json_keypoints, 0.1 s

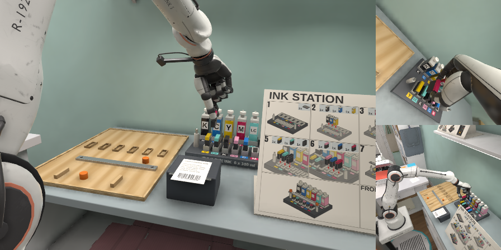R 727 -148 156, -1 -29 -96, 100 0 0, 23, tips 21 35 176, 22 95 178, 9 64 89, -15 60 80, -31 59 73. Base. Camera -72 -251 347, 93 23 -28, 24 -97 2
{"arm": {"points": [727.3, -113.1, 270.9, 704.9, -147.6, 156.0, 748.4, -147.8, 155.8], "thumb": [21.4, 34.5, 176.4], "index": [21.8, 95.0, 178.2], "middle": [9.0, 63.6, 89.0], "ring": [-14.6, 60.1, 80.0], "little": [-31.1, 59.2, 72.7]}, "base": [0.0, 0.0, 0.000]}

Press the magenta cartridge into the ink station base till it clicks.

{"arm": {"points": [723.1, -167.1, 265.9, 708.0, -201.8, 151.2, 736.0, -202.2, 151.0], "thumb": [22.3, 44.2, 174.7], "index": [22.9, 86.0, 176.5], "middle": [9.0, 63.3, 89.2], "ring": [-14.7, 60.0, 80.2], "little": [-30.2, 58.6, 73.1]}, "base": [0.0, -0.1, 0.000]}
